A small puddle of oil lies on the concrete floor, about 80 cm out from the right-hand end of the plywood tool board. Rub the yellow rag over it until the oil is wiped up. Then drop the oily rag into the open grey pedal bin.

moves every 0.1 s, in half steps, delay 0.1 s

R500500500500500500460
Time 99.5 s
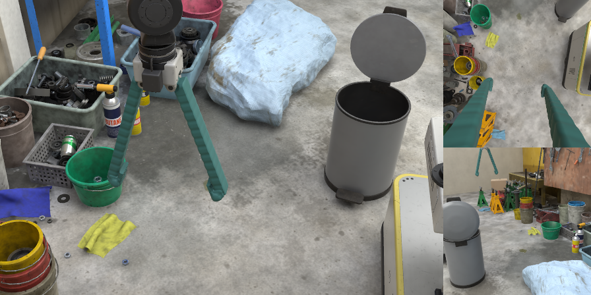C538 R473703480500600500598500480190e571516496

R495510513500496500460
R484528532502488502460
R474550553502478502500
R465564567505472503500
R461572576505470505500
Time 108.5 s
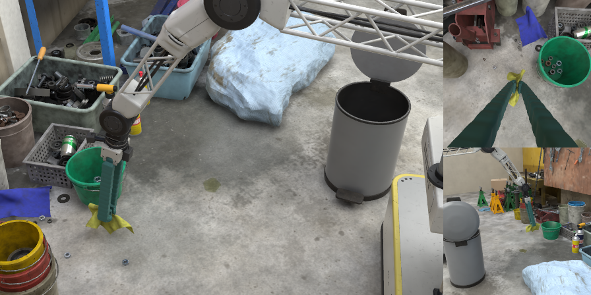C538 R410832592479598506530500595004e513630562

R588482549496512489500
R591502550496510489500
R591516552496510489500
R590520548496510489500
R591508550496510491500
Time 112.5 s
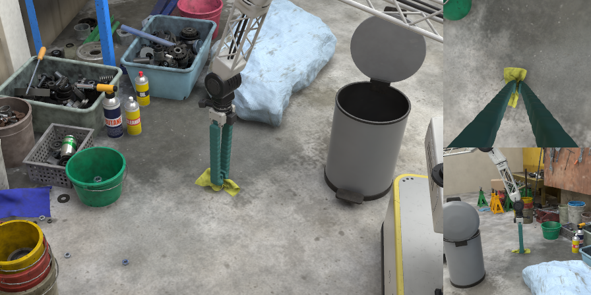C538 R501854653498600500559501581004e544631623

R445508424
R418506469
R412508517
R438508562
R476508587
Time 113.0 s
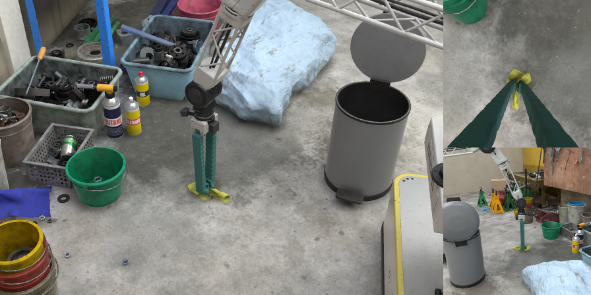C538 R485854645501600500559500581004e535634611

R528508584
R568508559
R590508511
R585508465
R550508430
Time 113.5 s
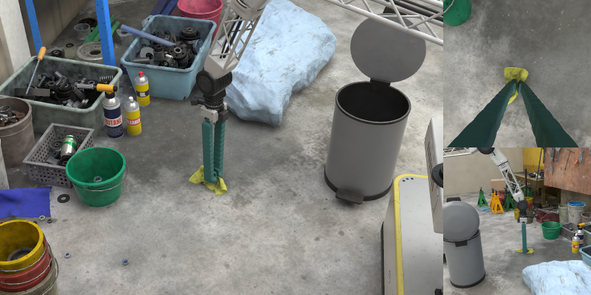C538 R496854658499600500559501581004e543635622

R510508414
R468506427
R439506456
R430506499
R440506535
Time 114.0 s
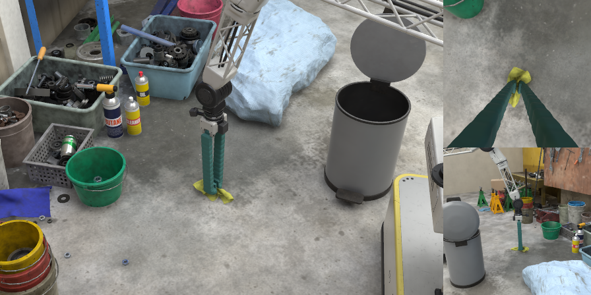C538 R492854644500600501559500581004e537631614

R472508559
R504508567
R538508555
R564508531
R574508492
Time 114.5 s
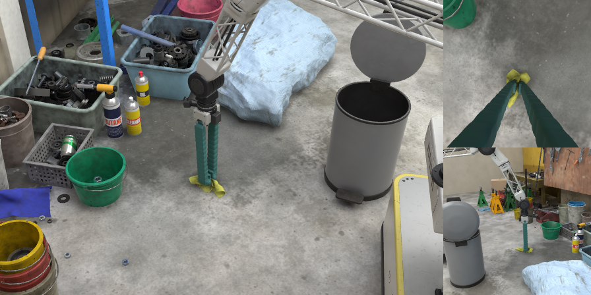C538 R492854657499600500559501581004e542635621

R566508457
R531508426
R490508416
R447506436
R422506470
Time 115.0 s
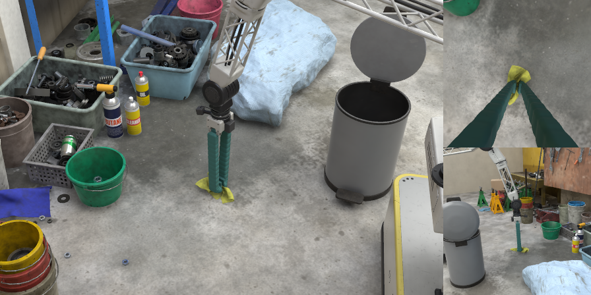C538 R497854644498600501559500581004e540629617

R421506521
R438506562
R485508585
R533508585
R573508554
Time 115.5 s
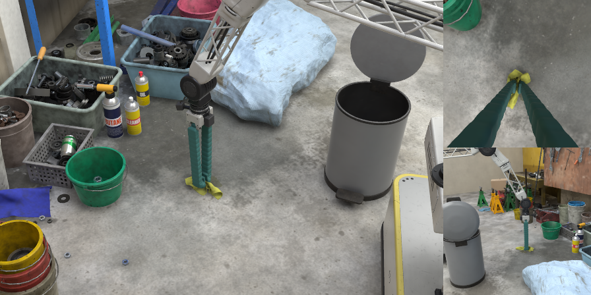C538 R485854655501600499558500581004e537638615

R596508510
R585508457
R555508421
R504508405
R460506417
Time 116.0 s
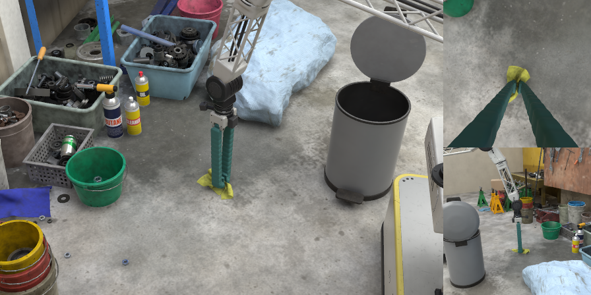C538 R501854650498600501559501581004e543630621

R425506455
R413508502
R429506550
R462508582
R515508587
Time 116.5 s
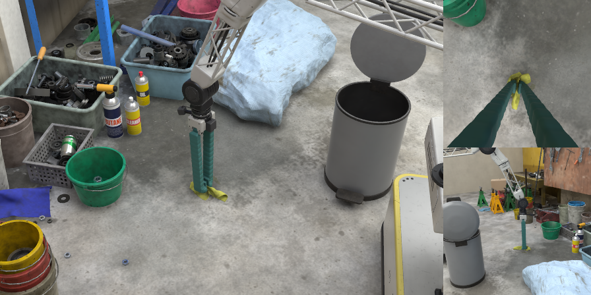C538 R484854648501600500559500581004e535635612

R553502577
R564474560
R556442549
R557424545
R565434543
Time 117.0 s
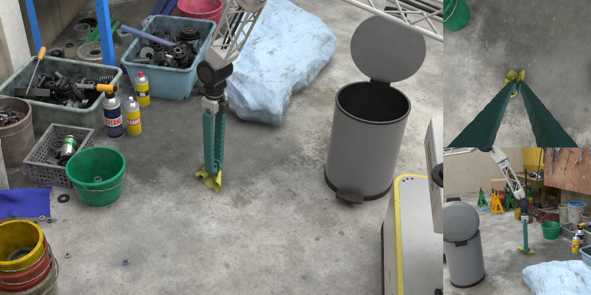C538 R496846666499600500559501581004e545631624

R573444546
R568450543
R545468527
hold
hold
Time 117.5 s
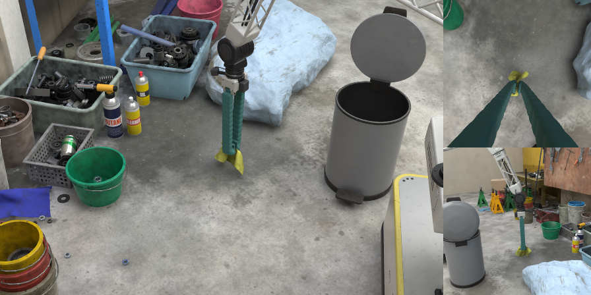C538 R511834675498600500559501581004e556616633

hold
hold
R500500500500500498500
hold
hold
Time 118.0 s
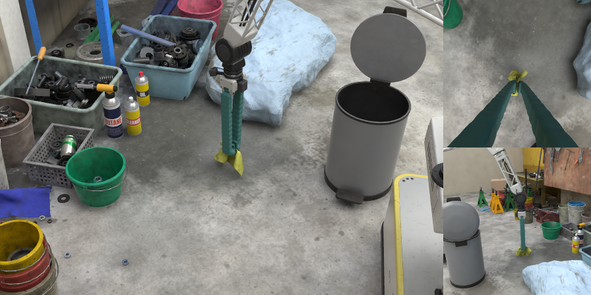C538 R511835675500600500559500581004e556616633

R500498500
hold
hold
hold
hold
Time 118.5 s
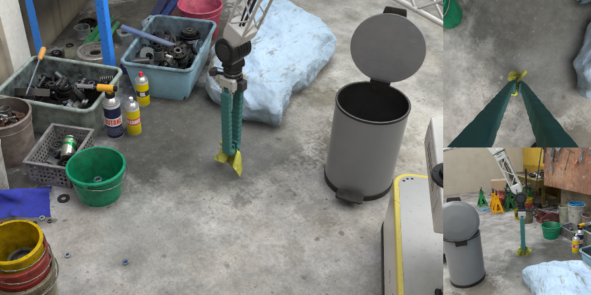C538 R511835675500600500559500581004e556616633

hold
hold
hold
hold
hold
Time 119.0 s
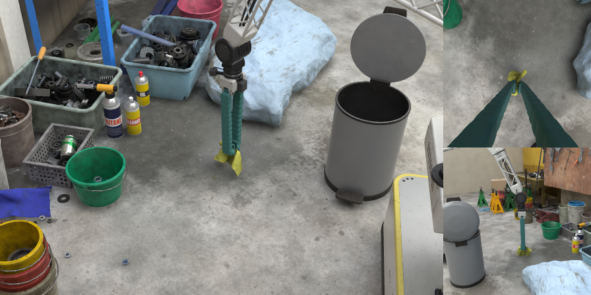C538 R511835675500600500559500581004e556616633

hold
hold
hold
hold
hold
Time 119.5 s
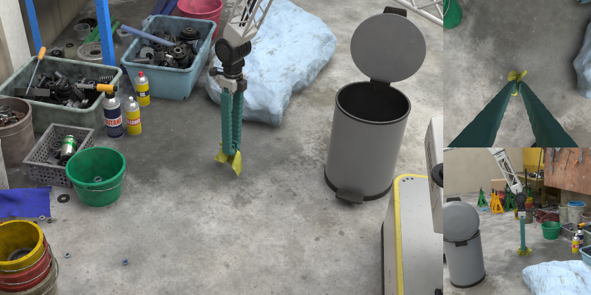C538 R511835675500600500559500581004e556616633

hold
hold
hold
hold
R484522483
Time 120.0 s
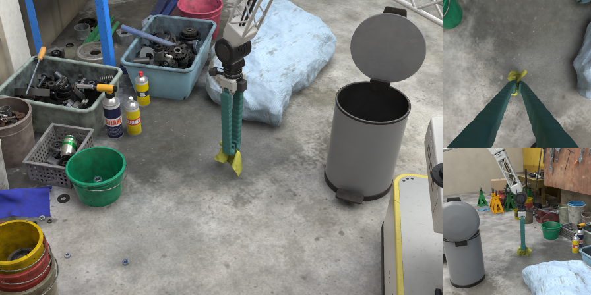C538 R511835675500600500559500581004e556616633

R470544464
R464556455
R462550457
R468548464
R475544471
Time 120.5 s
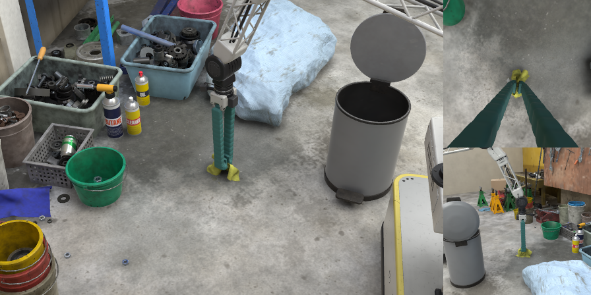C538 R502848665501600500559500581004e547628626

R484534483
R494528489
R505518474
R508512453
R489506449
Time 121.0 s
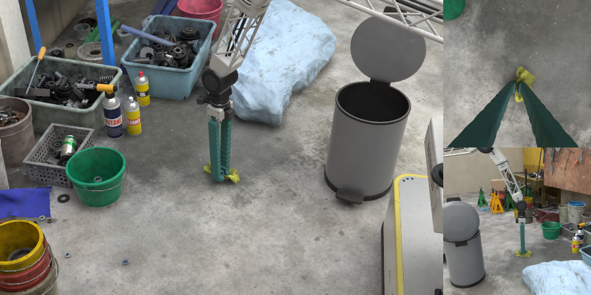C538 R501854659500600500559500581004e545633624

R466506458
R450506486
R450508515
R471508537
R498508547
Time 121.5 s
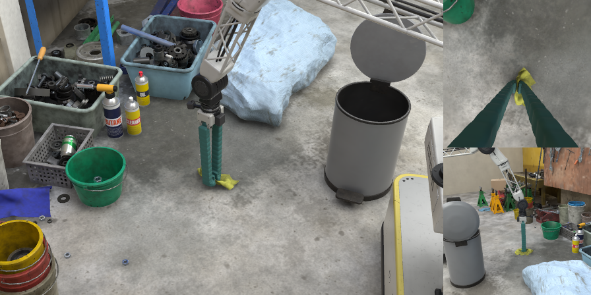C538 R492854655501600500559499581004e540635618

R522508538
R539508520
R546508496500500502500
R542508479
R522508460
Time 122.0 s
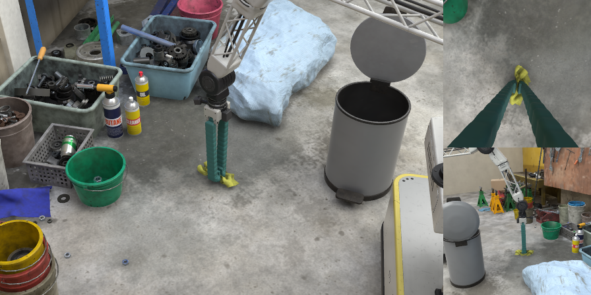C538 R498854660499600500559500581004e544635624

R495508450
R467508462
R450508488
R454508522
R470508543
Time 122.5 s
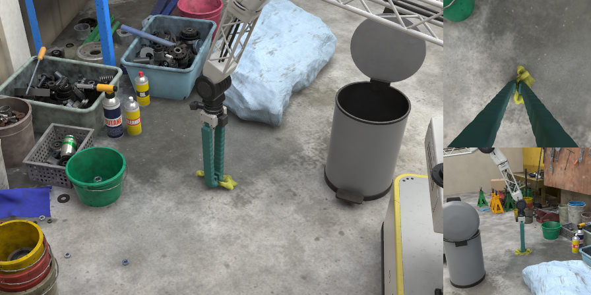C538 R493854654501600501559499581004e540634619

R501506551
R529502549
R542476544
R541446540
R541428538
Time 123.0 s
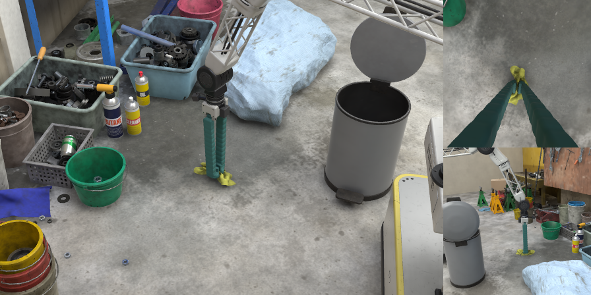C538 R497851665500600500559500581004e545635625

R551434536
R557440535
R557444535
R535466521
R512488508
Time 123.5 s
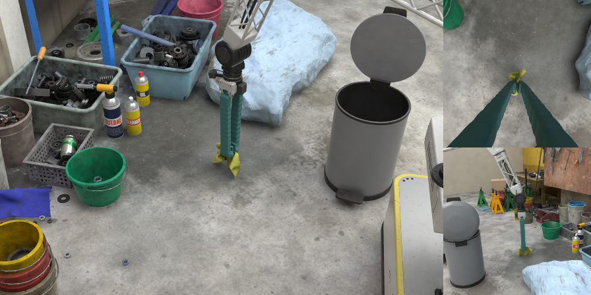C538 R510835675499600500559501581004e555617632

hold
R500498500
hold
hold
hold
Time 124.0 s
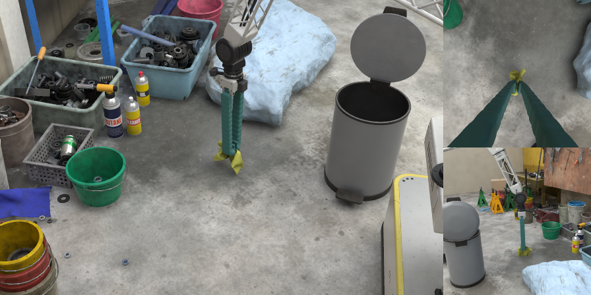C538 R511835675500600500558500581004e556616633

hold
hold
hold
hold
hold
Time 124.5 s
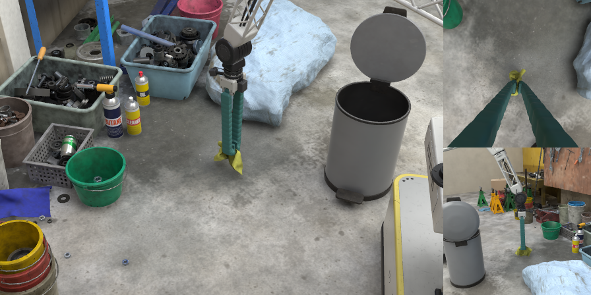C538 R511835675500600500559500581004e556616633

hold
hold
hold
hold
hold
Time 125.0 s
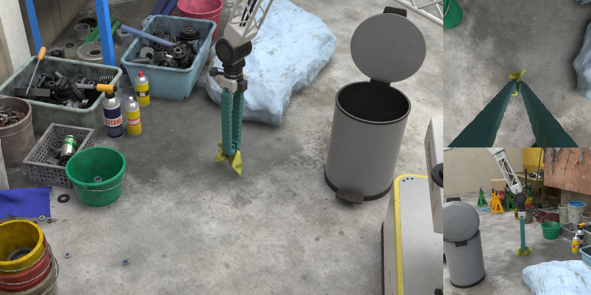C538 R511835675500600500559500581004e556616633

hold
hold
hold
hold
hold
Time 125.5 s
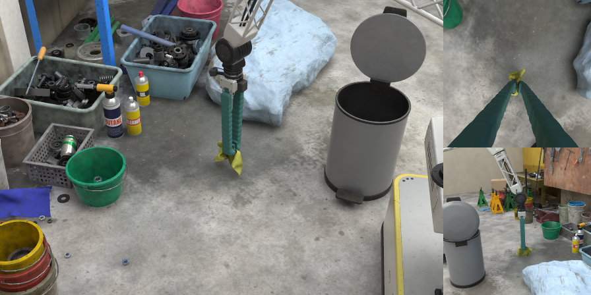C538 R511835675500600500559500581004e556616633

hold
hold
hold
hold
hold
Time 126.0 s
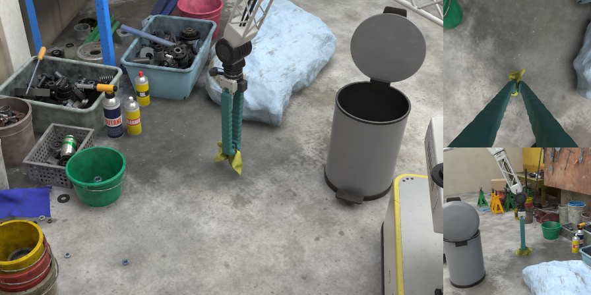C538 R511835675500600500559500581004e556616633

hold
hold
hold
hold
hold
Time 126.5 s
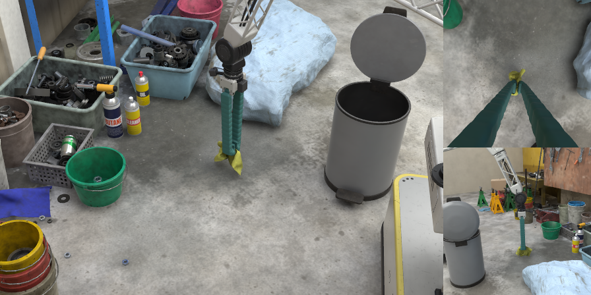C538 R511835675500600500559500581004e556616633

hold
R514474499500504500500
R531446500500508500500
R545418501500510500500
R553410497500510500500
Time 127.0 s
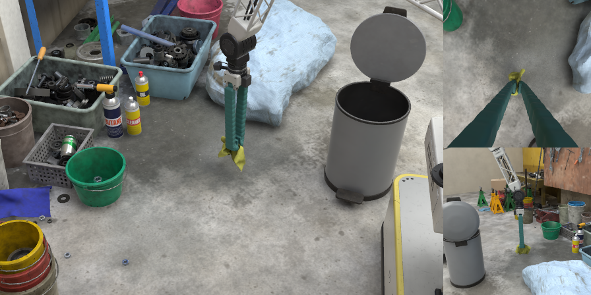C538 R515827675499600501562500579004e558610633

R557402498498512498500
R559400498497512497500
R559402498497512497500
R557400498498512498500
R557402500497514497500
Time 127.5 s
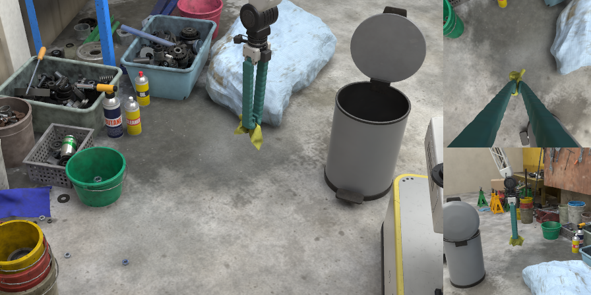C538 R530802675498600501570500572004e569584632

R557400498497514497500
R557402498497512497500
R557402500497512497500
R559404498497512497500
R562404495497512497500
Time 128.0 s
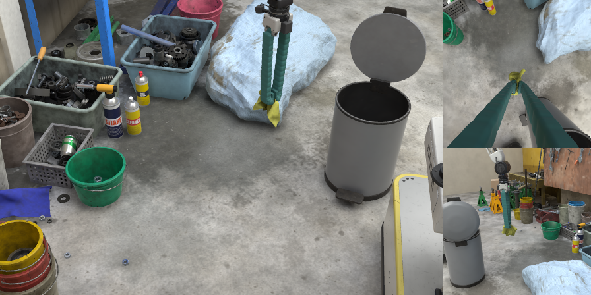C538 R545776675498600501578501563004e584559628

R571410495497512497500
R574416494497514497500
R582422491497514497500
R590430489497512497500
R595442486497512497500
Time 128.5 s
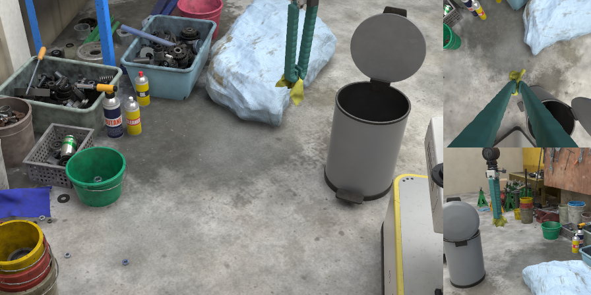C538 R565753673498600501585501553004e602537621

R601452483497512497500
R604464482499512496500
R606474481499512496500
R610484478497514497500
R611492476497514497500
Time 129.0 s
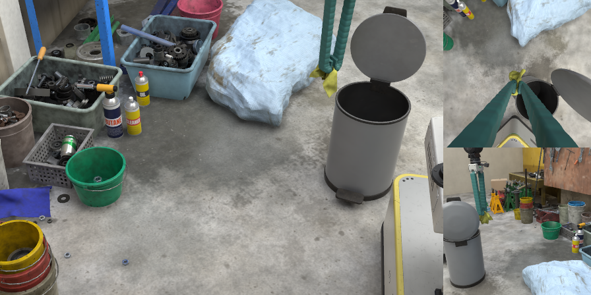C538 R592743668498600501590501543004e621523618

R611498476499512496500
R608506477499510496500
R602526478499508496500
R588554481
R561582487
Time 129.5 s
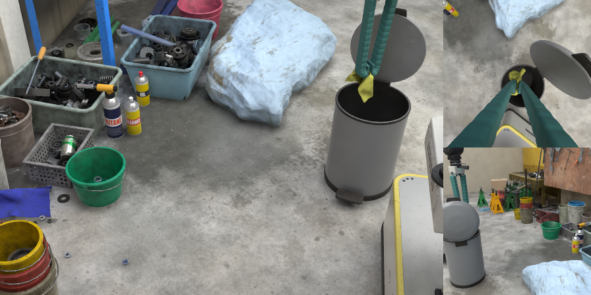C538 R623748662498600501594501534004e639520623

R533600493
R513598495
R503584497
R500568500
R500554502
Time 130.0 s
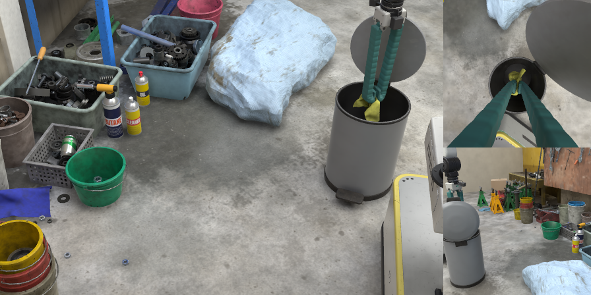C538 R627770661500600500594500534004e636536638

R502528500
R500508500
R500500500
hold
hold
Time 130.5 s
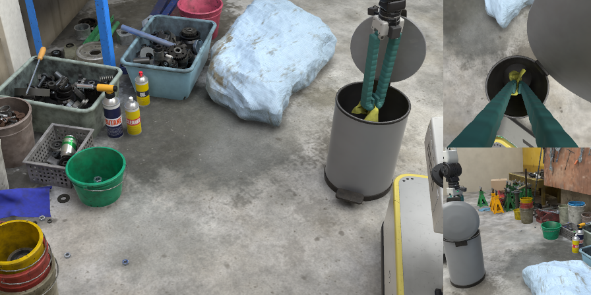C538 R627775661500600500594500534004e634542643

hold
hold
hold
hold
hold
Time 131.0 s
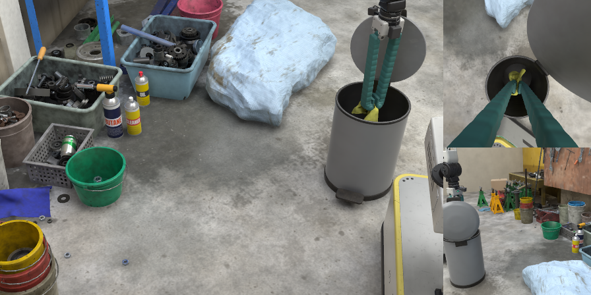C538 R627775661500600500594500534004e634542643

hold
hold
hold
hold
hold
